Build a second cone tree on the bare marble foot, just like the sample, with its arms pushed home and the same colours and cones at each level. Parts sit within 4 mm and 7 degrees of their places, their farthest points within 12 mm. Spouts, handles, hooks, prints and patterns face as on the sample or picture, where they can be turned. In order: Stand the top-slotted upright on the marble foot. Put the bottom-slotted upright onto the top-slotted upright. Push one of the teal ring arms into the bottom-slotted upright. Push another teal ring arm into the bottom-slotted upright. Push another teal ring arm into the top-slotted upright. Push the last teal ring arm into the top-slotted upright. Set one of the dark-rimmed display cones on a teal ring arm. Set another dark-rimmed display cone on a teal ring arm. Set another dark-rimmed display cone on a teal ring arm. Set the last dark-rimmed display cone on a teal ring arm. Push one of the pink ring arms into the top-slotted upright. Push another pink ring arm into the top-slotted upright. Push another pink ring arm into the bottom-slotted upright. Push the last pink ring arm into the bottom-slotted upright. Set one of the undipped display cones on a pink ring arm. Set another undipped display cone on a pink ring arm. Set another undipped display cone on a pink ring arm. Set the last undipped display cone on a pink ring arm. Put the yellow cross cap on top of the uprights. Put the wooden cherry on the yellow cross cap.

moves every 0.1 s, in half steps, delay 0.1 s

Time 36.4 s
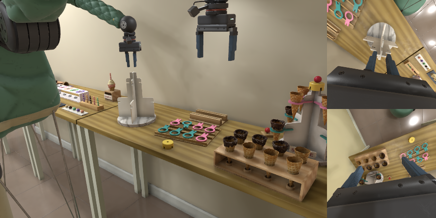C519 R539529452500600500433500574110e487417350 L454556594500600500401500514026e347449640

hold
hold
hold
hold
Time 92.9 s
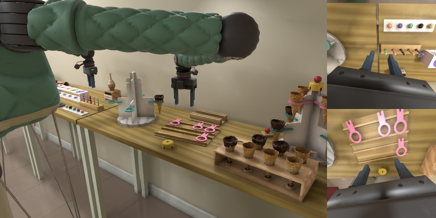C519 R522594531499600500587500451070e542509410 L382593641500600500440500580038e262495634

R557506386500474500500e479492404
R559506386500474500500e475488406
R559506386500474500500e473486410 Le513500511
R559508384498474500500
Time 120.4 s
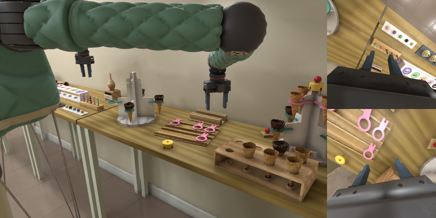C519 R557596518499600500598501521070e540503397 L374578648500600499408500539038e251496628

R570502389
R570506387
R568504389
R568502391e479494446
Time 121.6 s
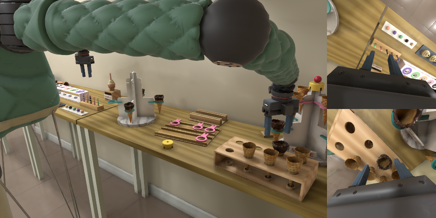C519 R598599454500600500598500521070e525503358 L374578647500600500408500539038e252496628

hold
hold
hold
hold
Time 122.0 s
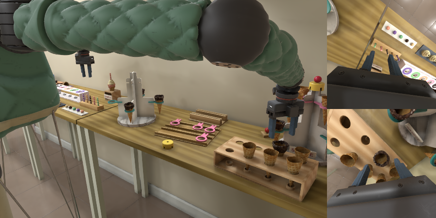C519 R600599452500600500598500521070e525503357 L374578648500600499408500539038e252496628

hold
R496496500
R496496502
hold
hold
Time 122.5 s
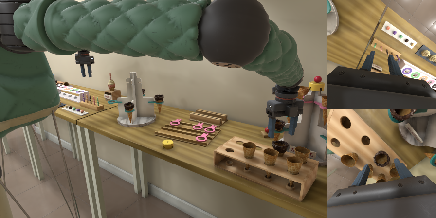C519 R599599452500600500598500521070e525503357 L374578647500600499408500539038e252496628

hold
R498506498e510500517
R498516498e512500521
R498528500
R498538500
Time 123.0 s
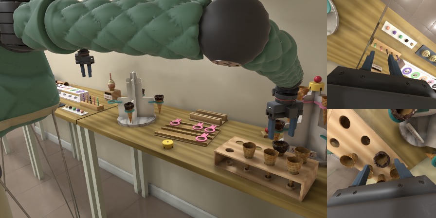C519 R599601452500600500598500521070e525503358 L374578647500600500408500539038e252496628

R498540498
R498534498
R498524498
R498514500
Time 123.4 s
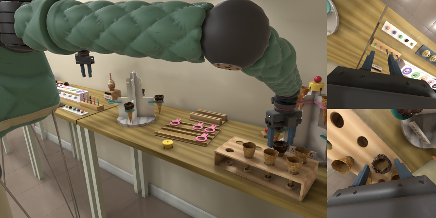C519 R599610452500600500598500521070e526505360 L374578648500600499408500539038e252496628

hold
hold
R498496498500500500481
hold
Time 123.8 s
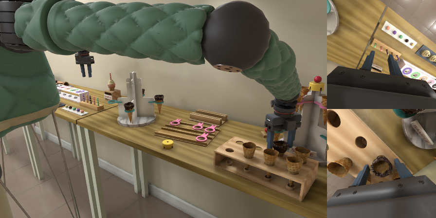C519 R599612452500600500598500521070e527506361 L374578647500600500408500539038e252496628

hold
hold
hold
hold
R496488500
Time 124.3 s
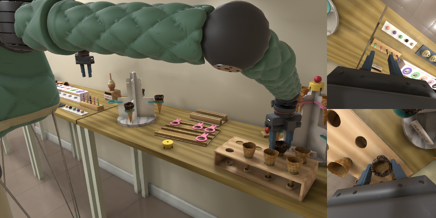C519 R599612452500600500598500521053e527506361 L374578647500600499408500539038e252496628

R496474500
R498452500
R498432498
R498418498
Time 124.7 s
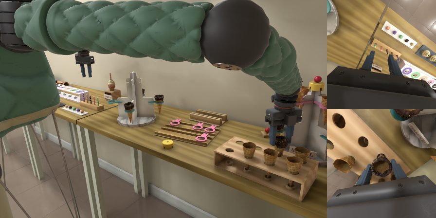C519 R599605453500600500598500521053e526504360 L374578647500600499408500539038e252496628

R496408500
R489408507
R475418512e500478496
R453434529500496500500
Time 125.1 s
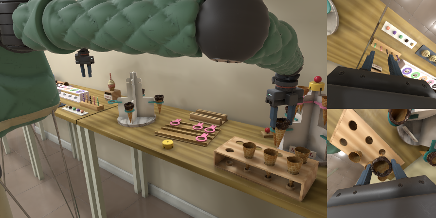C519 R598587453500600500598500521053e524501355 L374578647500600500408500539038e252496628

R430450545500494500500
R407466559500492500500
R396474566500492500500
R388478571500492500500
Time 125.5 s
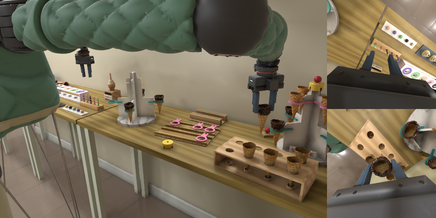C519 R582578463500600500597500525053e523498353 L374578647500600499408500539038e252496628

R390480571500492502500e521494532
R390480571500492502500e522492536
R390478569500492502500e524494542
R388480569500492502500e526498546
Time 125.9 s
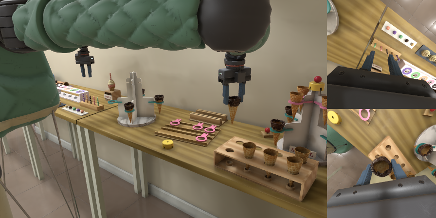C519 R559574478500600500595500531053e525497357 L374578648500600499408500539038e252496628

R388480571500492500500e530496557
R390480569500492500500e532496563
R386478571500492502500e535496573
R386480571500492502500e536496579
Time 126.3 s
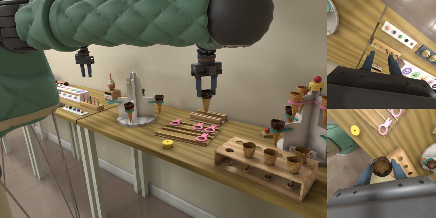C519 R536570493500600500593500536053e530496366 L374578648500600499408500539038e252496628

R392480569500492500500e535494589
R390480571502490500500e535494595
R392480569502490502500
R391482575500492502500e532492620
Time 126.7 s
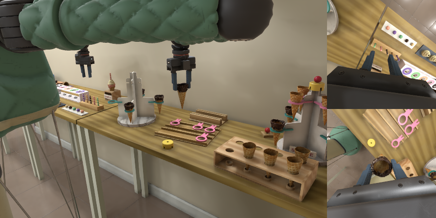C519 R513566509500600500591500542053e536495383 L374578648500600499408500539038e252496628

R395492578500492502500e529494632 Le511508505
R404492586500492500500e523498638
R408494589500492500500e516498645 Le515486511
R410502589500492502500e510506644
